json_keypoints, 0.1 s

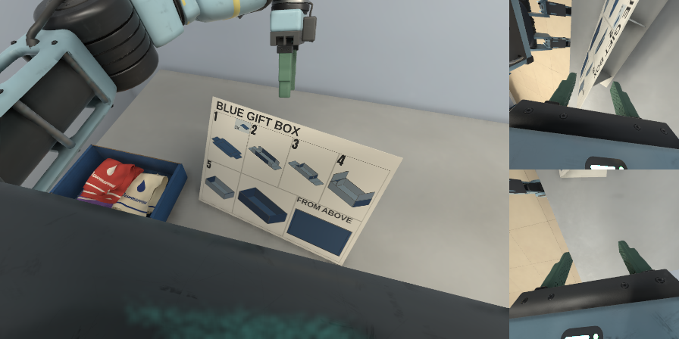R 409 -340 372, 1 0 -100, 100 1 1, 81. L 522 52 335, -41 -14 -90, 91 -3 -41, 60. Base. Head 14 55. Camera 126 18 616, 56 14 -82, 24 -97 0
{"right": {"points": [408.3, -339.3, 492.1, 359.1, -340.1, 371.6, 459.6, -339.3, 372.5]}, "left": {"points": [571.2, 68.1, 442.8, 558.1, 50.3, 318.3, 485.5, 53.1, 351.1]}, "base": [0.0, 0.0, 0.000], "head": [0.246, 0.961]}

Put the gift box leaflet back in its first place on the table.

{"right": {"points": [408.4, -340.0, 491.5, 359.1, -340.8, 371.1, 459.6, -340.0, 371.9]}, "left": {"points": [556.7, 82.4, 458.0, 554.6, 71.7, 331.4, 476.3, 67.3, 360.8]}, "base": [0.0, 0.1, 0.000]}
